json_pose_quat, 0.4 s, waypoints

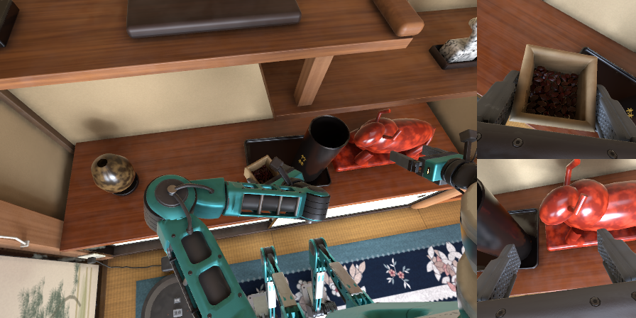R 434 -307 334, 73 2 -68, 3 -100 0, 94. L 447 119 297, 65 28 -71, 39 -92 0, 86. Camera 197 253 944, 43 -9 -90, -16 -99 2
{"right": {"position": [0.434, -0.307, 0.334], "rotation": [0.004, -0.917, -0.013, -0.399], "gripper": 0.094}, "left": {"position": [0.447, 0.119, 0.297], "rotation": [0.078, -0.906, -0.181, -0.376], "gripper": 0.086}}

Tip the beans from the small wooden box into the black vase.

{"left": {"position": [0.455, 0.032, 0.330], "rotation": [-0.024, -0.921, -0.103, -0.374], "gripper": 0.076}}
